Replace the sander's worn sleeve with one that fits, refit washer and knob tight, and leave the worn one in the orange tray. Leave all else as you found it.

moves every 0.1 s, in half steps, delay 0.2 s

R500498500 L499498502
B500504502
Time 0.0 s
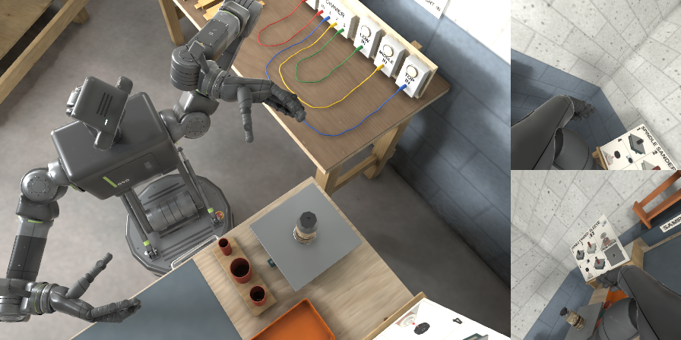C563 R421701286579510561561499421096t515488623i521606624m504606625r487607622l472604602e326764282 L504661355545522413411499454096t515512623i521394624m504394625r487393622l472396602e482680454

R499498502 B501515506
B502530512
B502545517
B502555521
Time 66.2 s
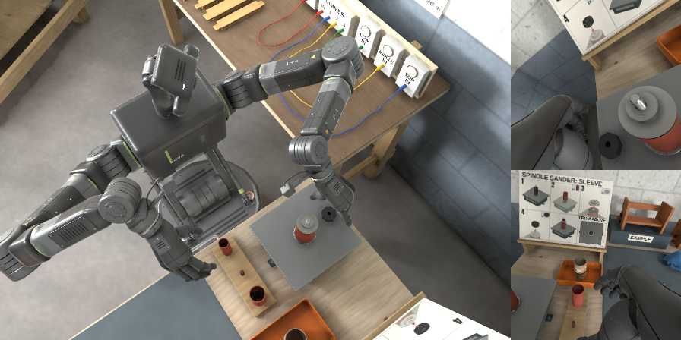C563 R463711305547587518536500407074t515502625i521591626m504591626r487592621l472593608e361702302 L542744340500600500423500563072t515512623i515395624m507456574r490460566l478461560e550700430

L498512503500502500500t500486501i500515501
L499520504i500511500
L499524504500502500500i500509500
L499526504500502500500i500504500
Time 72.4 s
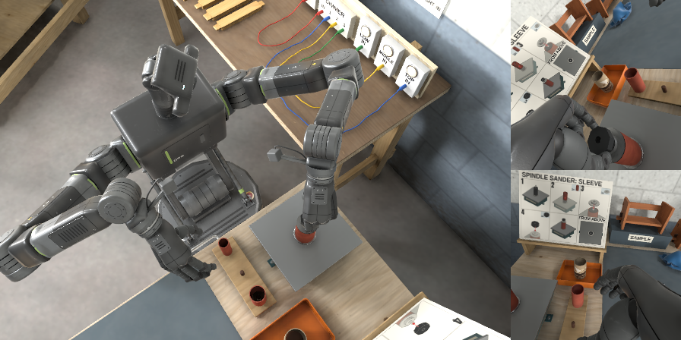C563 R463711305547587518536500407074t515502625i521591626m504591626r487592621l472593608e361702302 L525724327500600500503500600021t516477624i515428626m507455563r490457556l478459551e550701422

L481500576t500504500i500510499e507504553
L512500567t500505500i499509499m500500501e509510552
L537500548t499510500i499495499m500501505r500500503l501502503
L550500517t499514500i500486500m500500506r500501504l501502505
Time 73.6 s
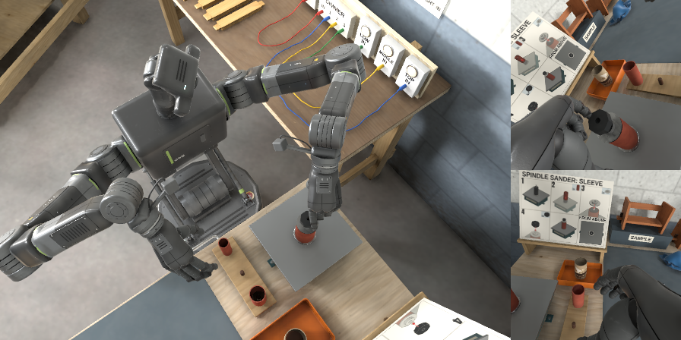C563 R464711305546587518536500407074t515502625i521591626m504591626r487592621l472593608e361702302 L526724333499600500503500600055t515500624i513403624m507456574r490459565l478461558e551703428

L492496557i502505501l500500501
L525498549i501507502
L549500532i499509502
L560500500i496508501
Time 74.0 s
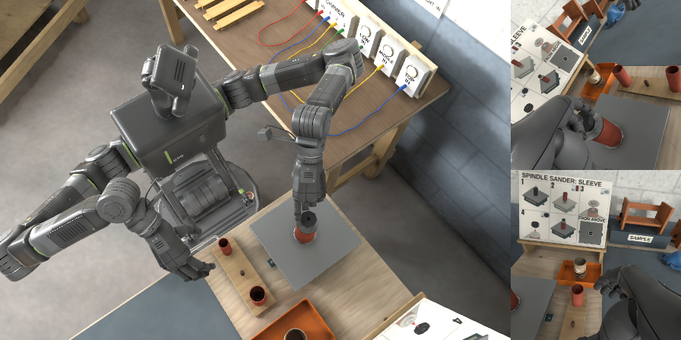C563 R462711305547587518536500407074t515502625i521591626m504591626r487592621l472593608e361702302 L521724342500600500504500600056t515500624i520402625m507457574r490460566l478461559e552703434

L557502471i494503500
L526500449i496497499e494488465
L493500442i497492499
L461500455i499490499
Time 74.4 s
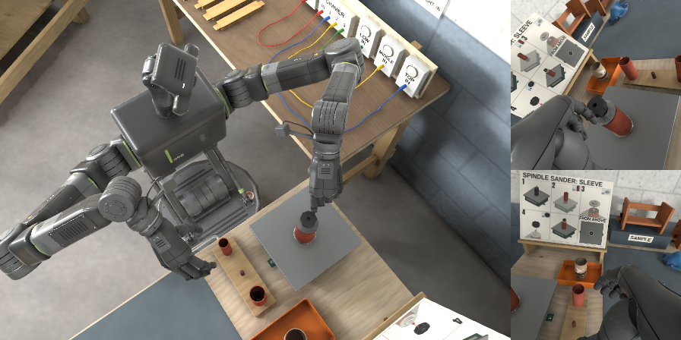C563 R463711306546587518536500407074t515502625i521591626m504591626r487592621l472593608e361702302 L530724341499600500504500600049t515500624i516416626m507457574r490460566l478461559e553705435

L441498478i501490499
L438496513i503495499
L451496538i503501500
L483498555i503504501
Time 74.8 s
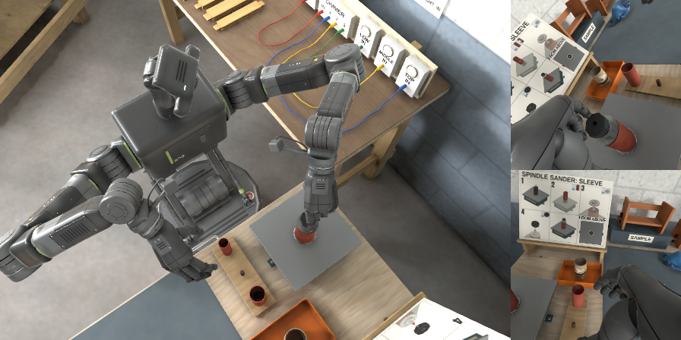C563 R463711305546587518536500407074t515502625i521591626m504591626r487592621l472593608e361702302 L524725333499600500503500600056t515500624i512402624m507456574r490460566l478461559e551702427

L515498556i502507502
L544500538500500500500i500509502e508516539
L560500510i498509501e504510521
L557502478i496504500
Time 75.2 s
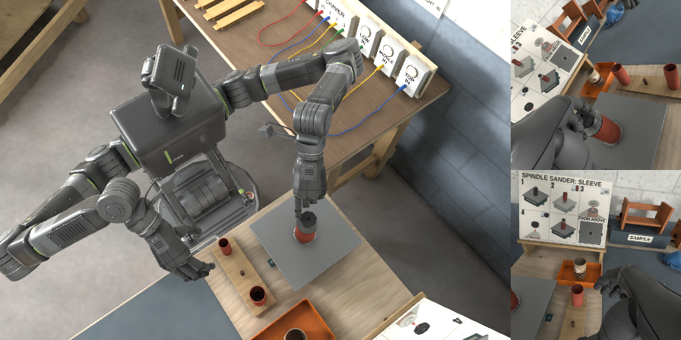C563 R462711305547587518536500407074t515502625i521591626m504591626r487592621l472593608e361702302 L521724343500600500504500600056t515500624i520403625m507457574r490460566l478461559e552703433

L538500453
L503500442i496494499
L473500447i497490499
L446500469i499488499
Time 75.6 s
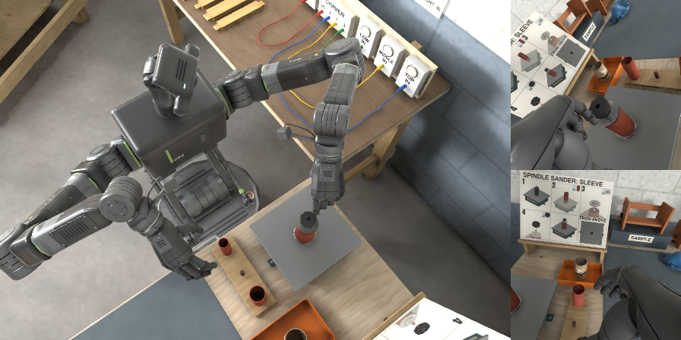C563 R464711306546587518536500407074t515502625i521591626m504591626r487592621l472593608e361702302 L531724339499600500503500600048t515500624i516417626m507456574r490460566l478461559e553704434

L433498499i502492499
L447496533i503498500
L472496554i503502501e502498537
L508498556i502506502
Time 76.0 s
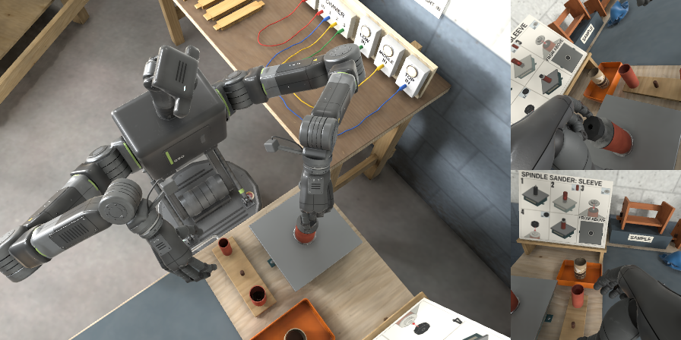C563 R463711305547587518536500407074t515502625i521591626m504591626r487592621l472593608e361702302 L521725335500600500503500600057t515500624i513400624m507456574r490460566l478461559e551702428

L536498545i501509502
L556500519i498509501
L563502490i497507501
L545502461i497499500
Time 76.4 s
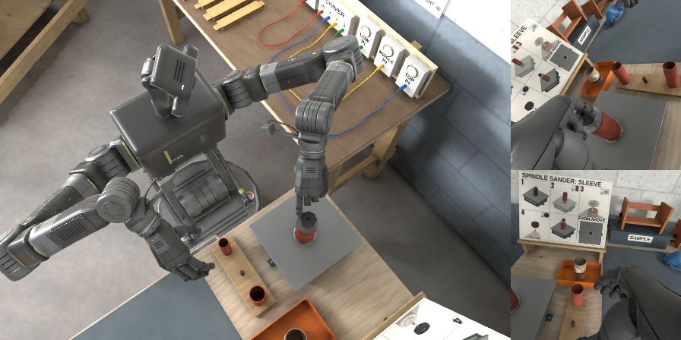C563 R462711305547587518536500407074t515502625i521591626m504591626r487592621l472593608e361702302 L522724344500600500505500600053t515500624i520407626m507456574r490460566l478461559e552703435

L517500445i496496499
L481500446i496491499e488478453
L455500456i498489498
L457498477i501490499
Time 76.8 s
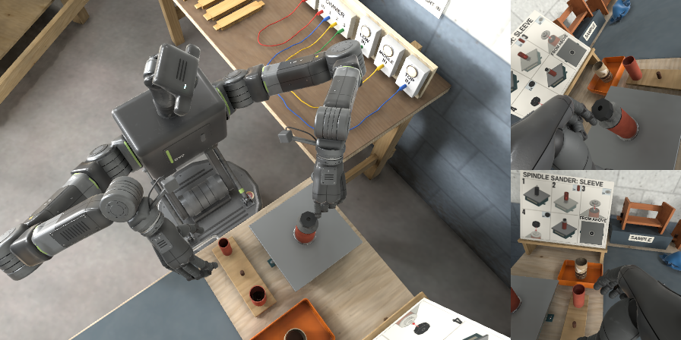C563 R464711306546587518536500407074t515502625i521591626m504591626r487592621l472593608e361702302 L531725337499600500503500600049t515500624i514416626m507456574r490460566l478461559e553705432

L475496494i503497500
hold
Li502502500
Li501503500
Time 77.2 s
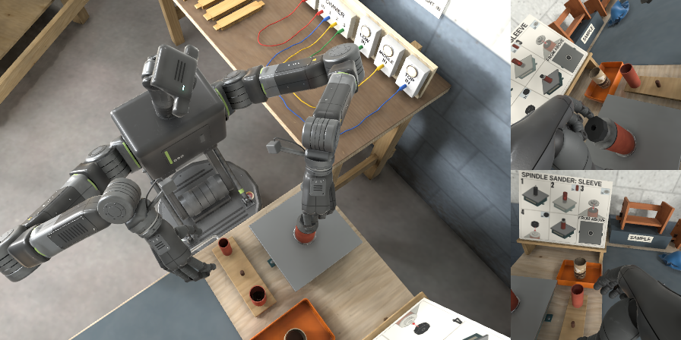C563 R463711305547587518536500407074t515502625i521591626m504591626r487592621l472593608e361702302 L524725333500600500503500600055t515500624i514403625m507456574r490460566l478461559e551702427

Li500504500
Li500504501
L499498502
Li500504501
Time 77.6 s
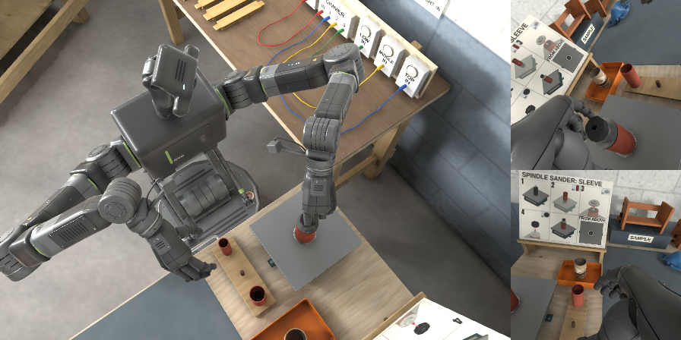C563 R463711305547587518536500407074t515502625i521591626m504591626r487592621l472593608e361702302 L525725332500600500503500600054t515500624i515405625m507456574r490460566l478461559e551702427

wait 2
L494500505
L488500503i500504500
L495500484
L503498462500494500500i500505501
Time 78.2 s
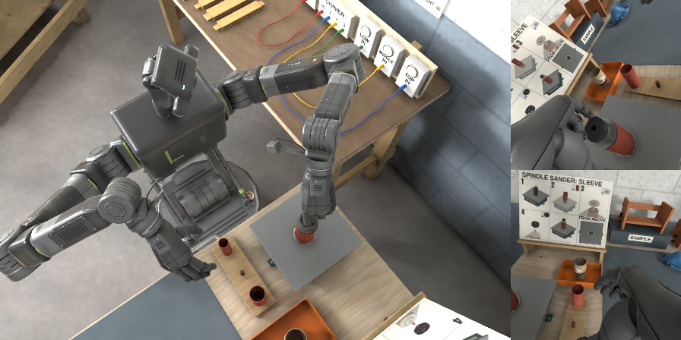C563 R463711305547587518536500407074t515502625i521591626m504591626r487592621l472593608e361702302 L524725333500600500503500600054t515500624i515406625m507456574r490460566l478461559e551702427

L507498468500462500500i500501500
L501498486500426500500i500498500
L497496500498404499500e462440484
L498496503500400497500i500498500
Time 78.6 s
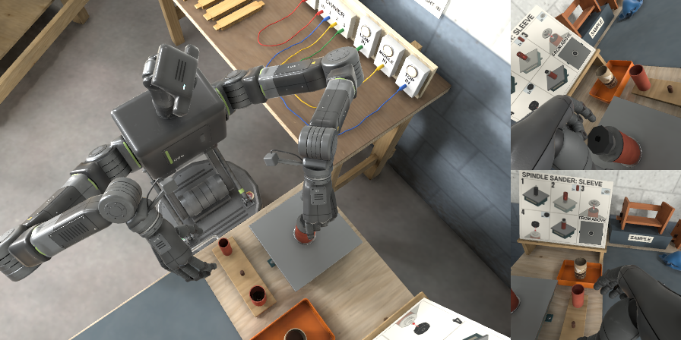C563 R463711305547587518536500407074t515502625i521591626m504591626r487592621l472593608e361702302 L525726327499600501487499599052t515500624i515410626m507456574r490460566l478461559e549700422

L499498502500400497500
L500500500500402500500e443448447
L500498500500400500500
L499496502501406498500
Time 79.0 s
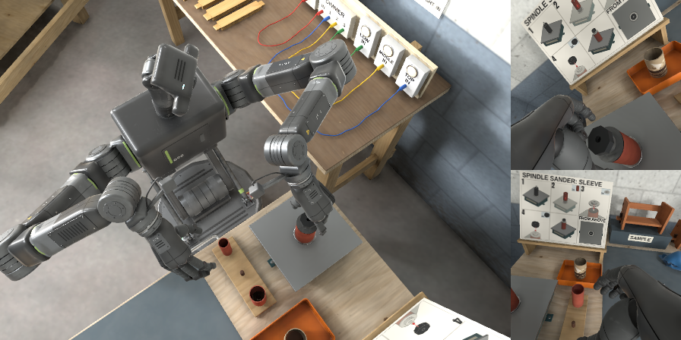C563 R463711305547587518536500407074t515502625i521591626m504591626r487592621l472593608e361702302 L524725327500600500427500568053t515500624i515407625m507456574r490460566l478461559e541689417

L498498503501440498500
L498498503500474500500
L502498504500496500500
hold
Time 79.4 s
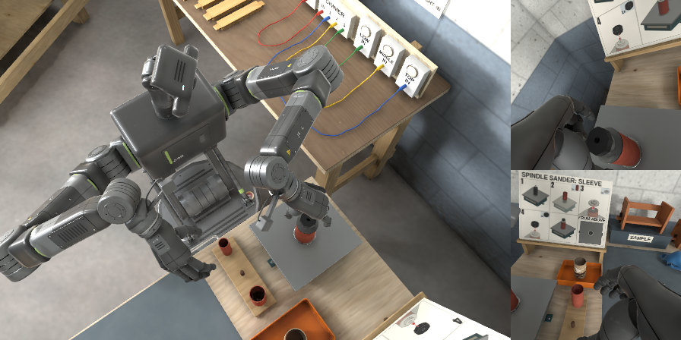C563 R463711305547587518536500407074t515502625i521591626m504591626r487592621l472593608e361702302 L524725327500600500402500522053t515500624i515407625m507456574r490460566l478461559e531682406

hold
L499498502500514500500t500493500i500505500
L499498502500526500500t500488500i500511500
L502498504500522500500t500487500i500511500
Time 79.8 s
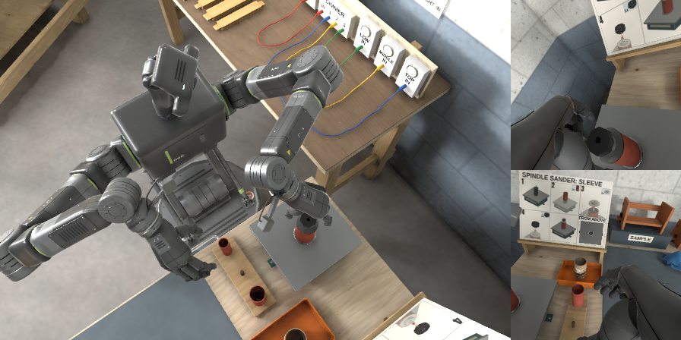C563 R463711305547587518536500407074t515502625i521591626m504591626r487592621l472593608e361702302 L525725327500600500402500522053t515500624i515408625m507456574r490460566l478461559e530682406

Lt500488500i500511500
Lt500489500i500512500
Lt500491500i500512500
Lt500492500i500512500
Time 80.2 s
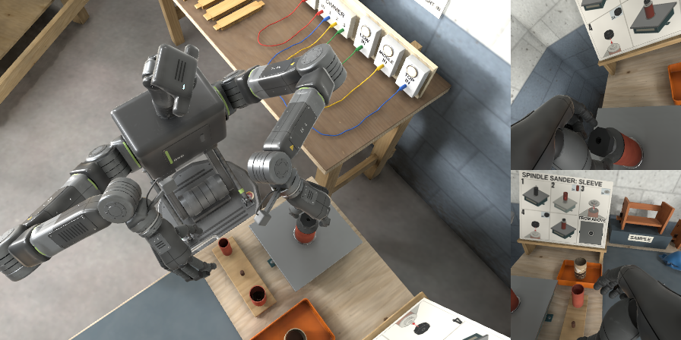C563 R463711305547587518536500407074t515502625i521591626m504591626r487592621l472593608e361702302 L525725327500600500406500533030t515484624i515422626m507456574r490460566l478461559e533683408

Lt500503500i500503500
Lt501486497i502517495m500500499r500500499l501500499
Lt503469490i505532487m500500497r500500497l501500497
L498498503t505456481i508542478
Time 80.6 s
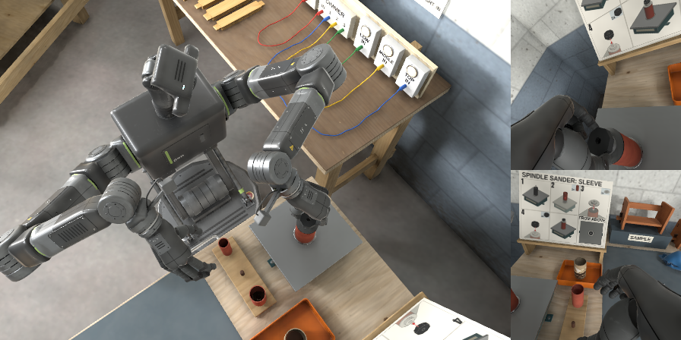C563 R463711305547587518536500407074t515502625i521591626m504591626r487592621l472593608e361702302 L525725327500600500406500533023t515481625i515429626m507457574r490460566l478461559e533683408

L498498503500514500500t505457482i508541480m500500497r500500497l501500497e504498511
L498498503500538500500t505456481i509543478m500500497r500500497
L498498503500558500500m500500497l501499498
L500498503499564502500m500500497r500500497l500500498
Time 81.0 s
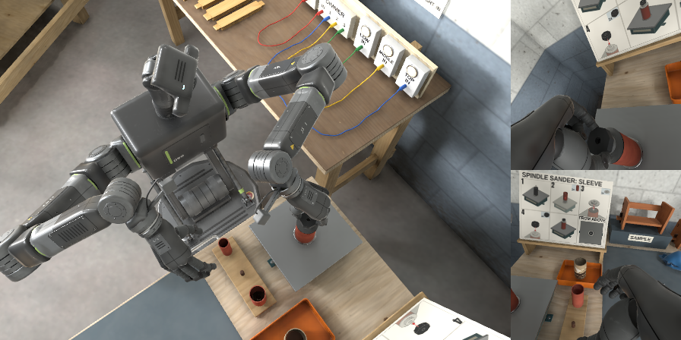C563 R463711305547587518536500407074t515502625i521591626m504591626r487592621l472593608e361702302 L525725327500600501408500539019t515477624i515431625m507456570r490460562l479461556e533683409

L500498503499566502500
L500498503499566502500i509545477m500500497r500499497l500500498e535532537
L499498502500566500500
L499496502500564500500t504458481m500500497r500499498l500499498
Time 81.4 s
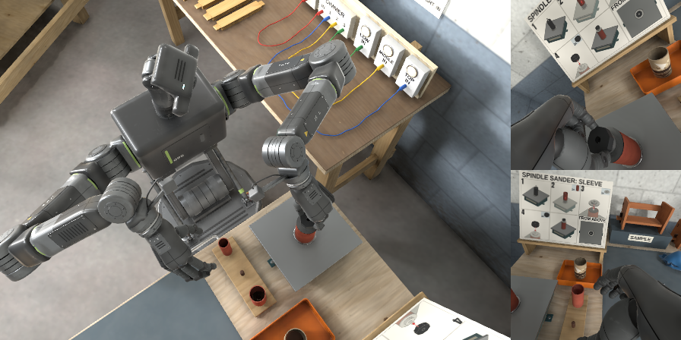C563 R463711305547587518536500407074t515502625i521591626m504591626r487592621l472593608e361702302 L525725327500600500434500575019t516477624i514430625m507456567r490460559l479461553e541688416

L499498502500564500500
L499496502499566502500
L500496503499566502500m500499499r500498499l500499499
L499496502500566500500e516532499
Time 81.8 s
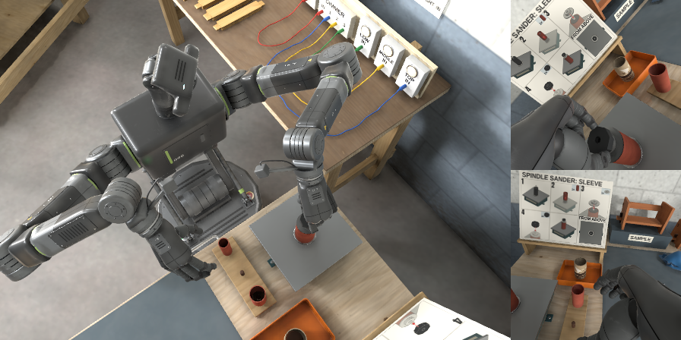C563 R463711305547587518536500407074t515502625i521591626m504591626r487592621l472593608e361702302 L525725327500600500474500596019t516477624i514430625m507456564r490459557l478459551e547695421

L499496502500566500500
L499496502500566500500
L499496502500566500500
L499496502500568500500
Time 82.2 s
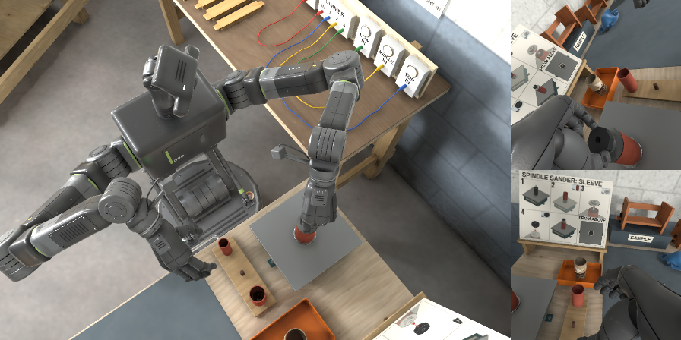C563 R463711305547587518536500407074t515502625i521591626m504591626r487592621l472593608e361702302 L525725327500600500519500598019t516477624i515430625m507455563r490457556l478459551e550703421

L499496502500566500500e496516462
L499496502500566500500
L498496503500566500500t502458482
L498496503500566500500
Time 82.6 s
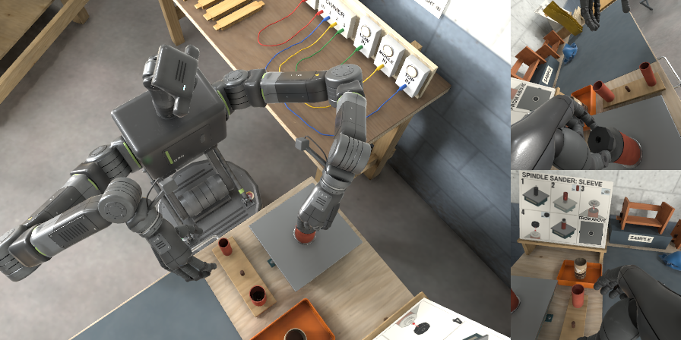C563 R463711305547587518536500407074t515502625i521591626m504591626r487592621l472593608e361702302 L525725327500600500561500580019t517476624i514430625m507455563r490457556l478459551e551708415

L498496503500566500500
L498496503500566500500e474500438
L498496503500568500500
L498496503501568498500t498460482i509547476
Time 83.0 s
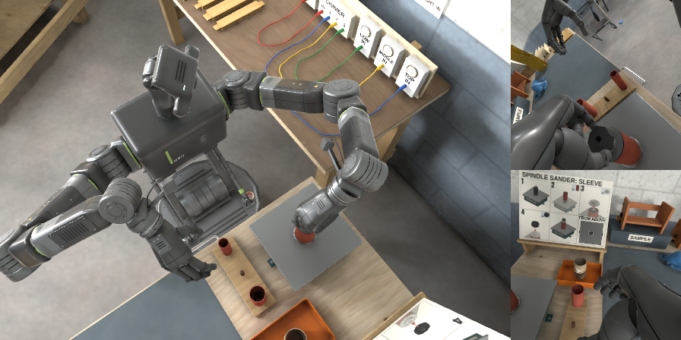C563 R463711305546587518536500407074t515502625i521591626m504591626r487592621l472593608e361702302 L525725327499600500592501540019t519476624i514429625m507455563r490457556l478459551e547711402

L496496505501554498500
L499498504500482500500
Lt492460482
L500496507
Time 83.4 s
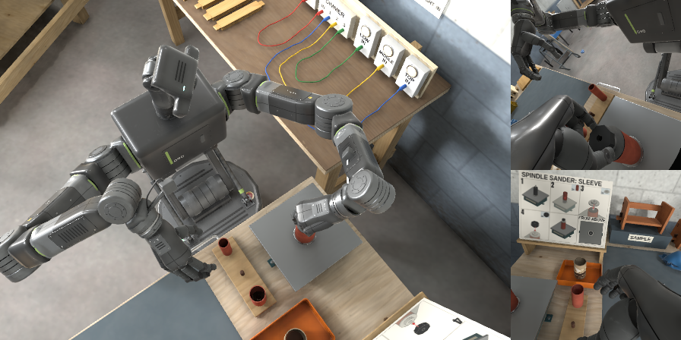C563 R463711305547587518536500407074t515502625i521591626m504591626r487592621l472593608e361702302 L525725326500600500600500509018t523476624i514429625m507455563r490457556l478459551e542711393

hold
hold
Lt497475492i505532490
Lt499496499i501506499
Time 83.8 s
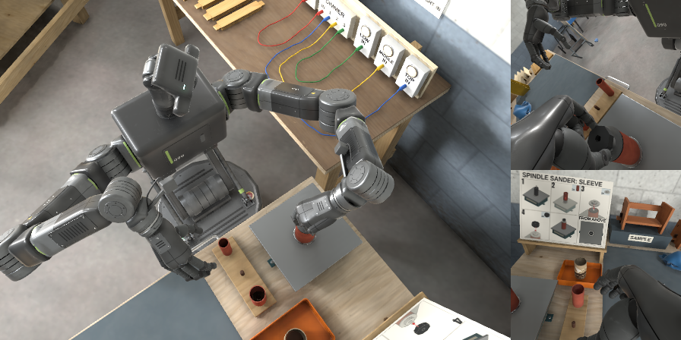C563 R463711305547587518536500407074t515502625i521591626m504591626r487592621l472593608e361702302 L525725327499600500596501526018t517475624i514428625m507455563r490457556l478459551e545712398

Lt500501500i500499500
Li500498500
Lt499500500i500498500
Lt499501500i500498500
Lt498508500i500493500m500501503r500501502l500501502
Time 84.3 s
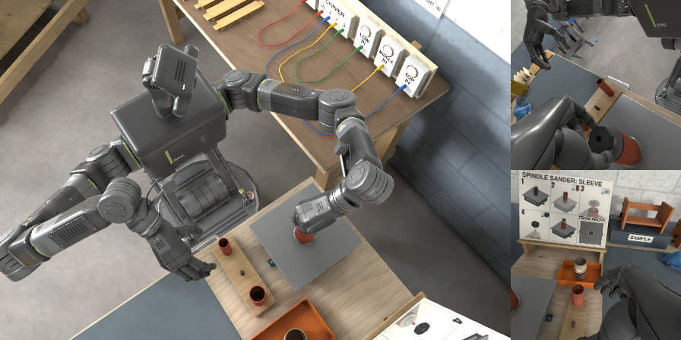C563 R463711305547587518536500407074t515502625i521591626m504591626r487592621l472593608e361702302 L525725327499600500597501526023t518478624i514426625m507455563r490457556l478459551e545711397

Lt498515499i501488500m500501507r500501504l500501503
Lt498517500i501485500m500502507r500503505l501502506
Lt499511500i501490500m499500506r500501506l500500504
Lt499504500i500497500m499500505l500500502
Lr500499503l500500502
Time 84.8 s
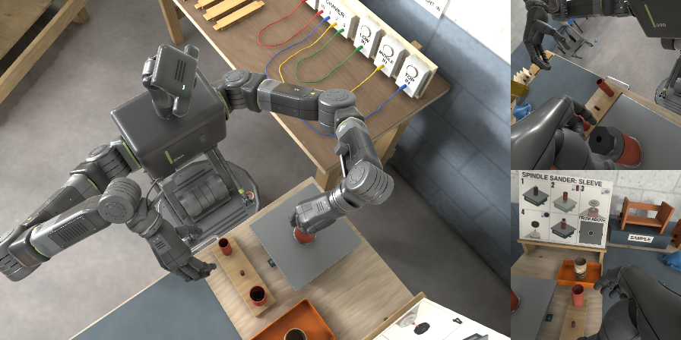C563 R463711305547587518536500407074t515502625i521591626m504591626r487592621l472593608e361702302 L525725327499600500597501526045t516494624i515411626m507457570r490460561l478460555e545711397

Li500501500r500500502
Lr500500502
Ll501500501
Ll501500501
hold
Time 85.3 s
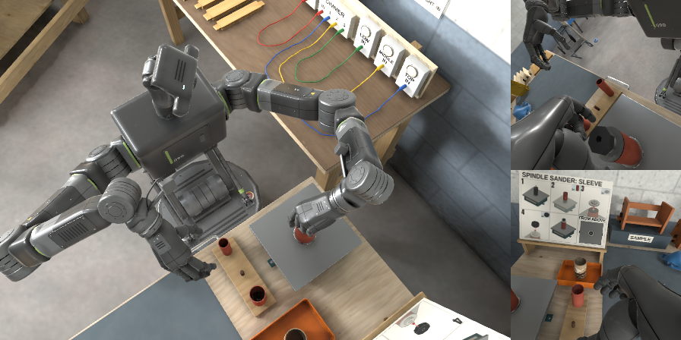C563 R463711305547587518536500407074t515502625i521591626m504591626r487592621l472593608e361702302 L525725327499600500597501526047t515496624i515411626m506457574r490459566l478460558e545711397

Ll500501501
hold
Ll500500501
L500494503
L500488503
L499472504e492484497
L498458509499500502500e488474496
L501446518496496505500e494472511
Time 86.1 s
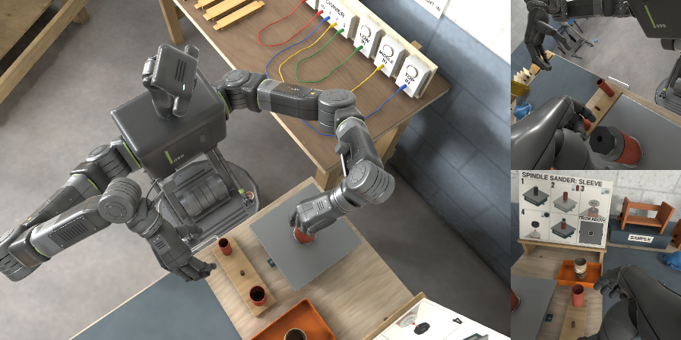C563 R463711305547587518536500407074t515502625i521591626m504591626r487592621l472593608e361702302 L525724327499600500597501526047t515496624i515411626m506457574r490459566l479461560e545711397

L507448533496492509500
L514450551492486517500
L518460569490482523500
L521472581488480526500
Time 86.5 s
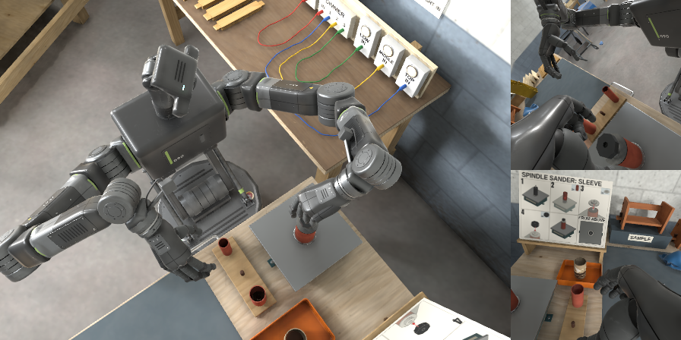C563 R463711305547587518536500407074t515502625i521591626m504591626r487592621l472593608e361702302 L526714331495600497595506529047t515496624i515411626m506457574r490459566l479461560e544706399

L522478587488478526500
L521482588488478529500
L522482587488478529500e528540612
L519484577488480526500
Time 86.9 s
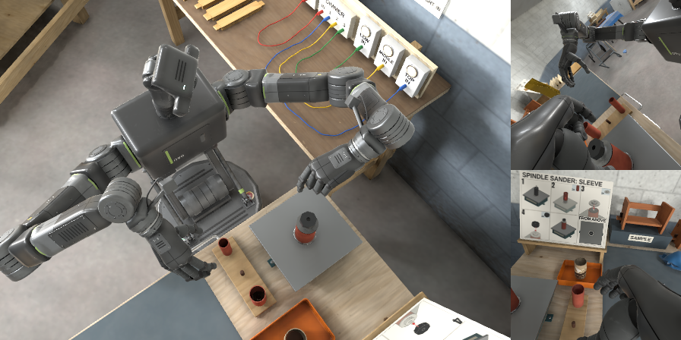C563 R463711305547587518536500407074t515502625i521591626m504591626r487592621l472593608e361702302 L529709346479597487588524541047t515496624i515411626m506457574r490459566l479461560e553712417

L515486566492484521500
L509490547495488516500
L506492529497492510500
L502496514498496506500
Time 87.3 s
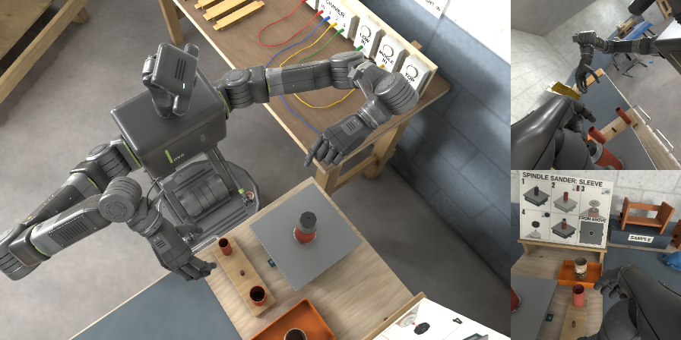C563 R463711306547587518536500407074t515502625i521591626m504591626r487592621l472593608e361702302 L533706361465591476576542550047t515496624i515411626m506457574r490459566l479461560e557719438

L498496506
hold
hold
hold
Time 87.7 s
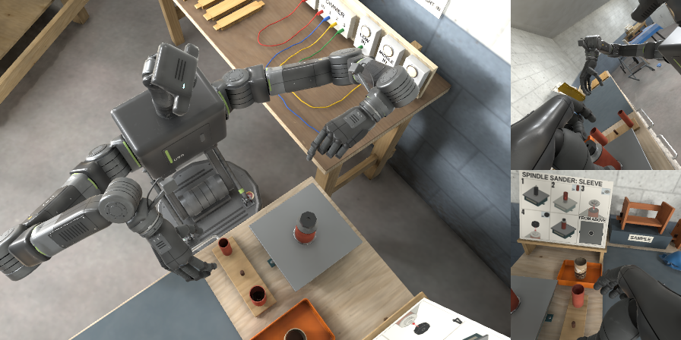C563 R463711305546587518536500407074t515502625i521591626m504591626r487592621l472593608e361702302 L533705363463589474573546551047t515496624i515411626m506457574r490459566l479461560e557722443

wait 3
L494498501
hold
hold
L499498502
hold
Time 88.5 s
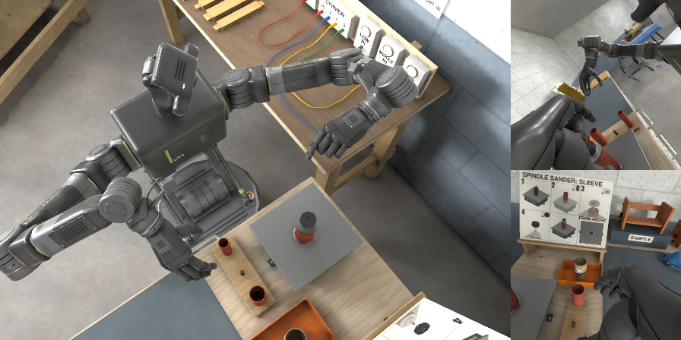C563 R463711305547587518536500407074t515502625i521591626m504591626r487592621l472593608e361702302 L533705363463589474573545551047t515496624i515411626m506457574r490459566l479461560e557722443

hold
hold
hold
hold
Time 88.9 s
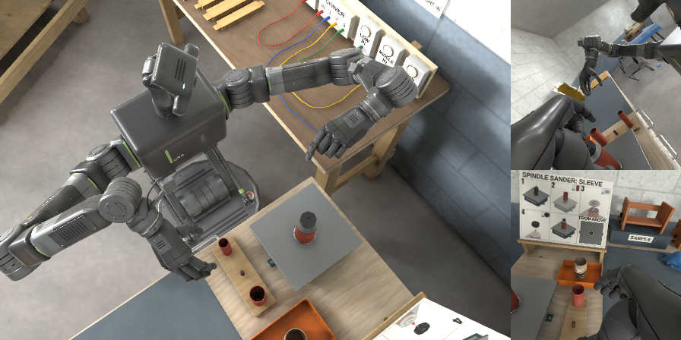C563 R463711305547587518536500407074t515502625i521591626m504591626r487592621l472593608e361702302 L533705363463589474573545551047t515496624i515411626m506457574r490459566l479461560e557722443

hold
hold
hold
hold
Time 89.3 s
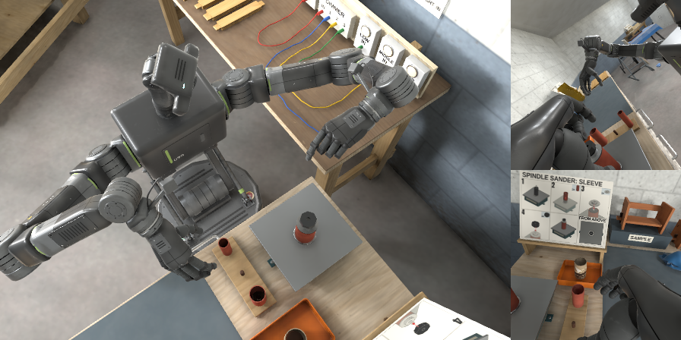C563 R463711305547587518536500407074t515502625i521591626m504591626r487592621l472593608e361702302 L533705363463589474573545551047t515496624i515411626m506457574r490459566l479461560e557722443

done
